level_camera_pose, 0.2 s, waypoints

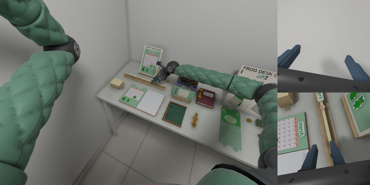R 120 675 755, -54 79 28, 46 0 89, 31. L -458 -250 239, -85 -32 42, 14 62 77, 110. Base. Head -12 47. Camera 749, 0 74 67, 100 0 0
R530669439446579528546500589031 L386437310415468542514562577110 B500500500 E500500

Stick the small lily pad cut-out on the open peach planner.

R535672440
